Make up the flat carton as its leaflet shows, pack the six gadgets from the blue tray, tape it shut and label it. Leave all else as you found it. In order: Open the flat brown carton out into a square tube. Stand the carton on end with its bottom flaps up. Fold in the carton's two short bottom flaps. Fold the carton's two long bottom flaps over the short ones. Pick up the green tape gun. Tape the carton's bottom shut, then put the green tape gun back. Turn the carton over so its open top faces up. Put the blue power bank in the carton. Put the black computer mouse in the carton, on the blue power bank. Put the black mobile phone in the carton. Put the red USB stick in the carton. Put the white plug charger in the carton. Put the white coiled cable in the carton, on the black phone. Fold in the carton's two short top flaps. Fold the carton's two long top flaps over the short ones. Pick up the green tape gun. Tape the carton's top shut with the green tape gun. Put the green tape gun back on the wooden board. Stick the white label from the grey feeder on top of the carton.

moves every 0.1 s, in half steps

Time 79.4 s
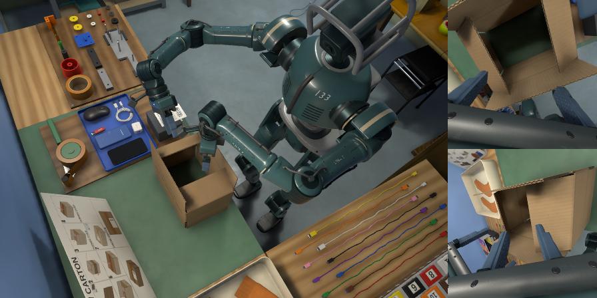C561 R483736390537571440463571560044e494718488 L511737375500600500504500600110e572695333

L482500481498442501500
L484500481498442501500
L484498481500442500500e499494503
L484500483500446500500e501492502
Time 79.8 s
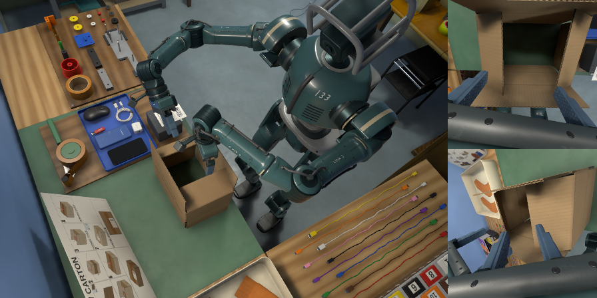C561 R483736390537571440463571560044e494718488 L508737372500600500466500594110e571694333

L491500488500466500500
hold
hold
L500500500
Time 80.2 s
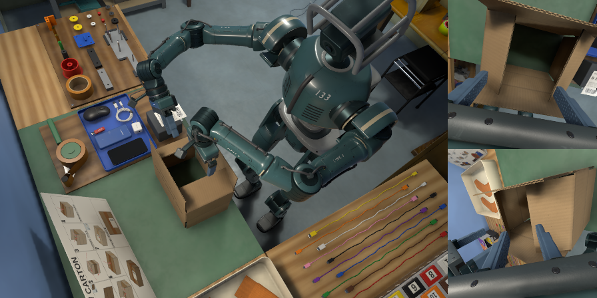C561 R483736390537571440463571560044e494718488 L506737370500600500448500585110e571693334

hold
hold
hold
R503500501
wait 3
